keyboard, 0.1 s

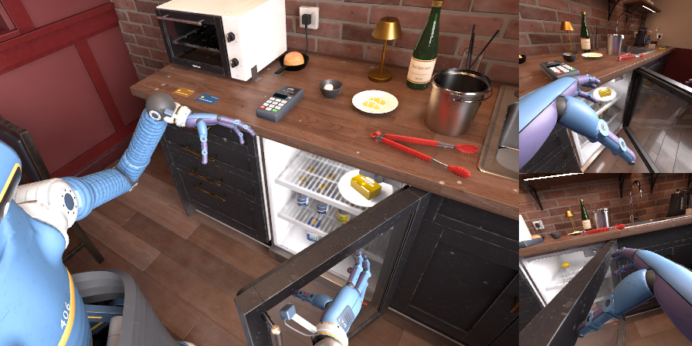R 77 692 387, -23 52 82, 89 -23 40, 116, tips 13 -26 139, 26 143 127, 5 150 134, -11 110 138. L -167 611 784, 45 68 -59, -86 13 -50, 116, tips 14 27 138, 25 -143 127, 5 -150 134, -11 -109 138. Camera 1533, -6 67 74, 100 9 0

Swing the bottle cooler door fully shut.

R> a12 f1 w21 e1 j1
